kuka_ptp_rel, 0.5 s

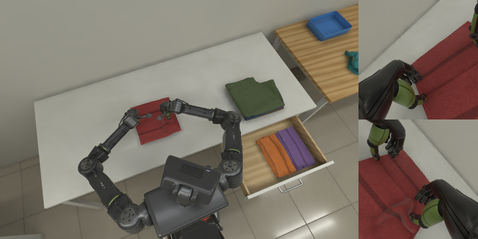R joints 64 34 -68 97 49 -73 44, 547 -105 857, -9 2 -100, 96 26 -8, 31, tips 15 24 125, 21 70 125, 4 70 125, -13 70 121, -27 73 110. L joints 77 26 -88 84 48 -63 61, 596 68 842, -2 -3 -100, -99 12 1, 34, tips 15 -22 125, 21 -72 125, 4 -72 125, -13 -72 122, -28 -74 109. Torso joints 376. Base. Camera -52 37 2066, 40 -15 -90, -40 -92 -2

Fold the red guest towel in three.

R: PTP_REL {A1 0.78, A2 -2.94, A3 -0.29, A4 3.56, A5 -0.45, A6 -7.55, A7 8.18}
R: GRIP(31.4)
L: PTP_REL {A1 2.67, A2 -4.87, A3 0.84, A4 -13.15, A5 7.99, A6 3.07, A7 -8.55}
L: GRIP(33.8)
SET_torso({t1 -1.1})
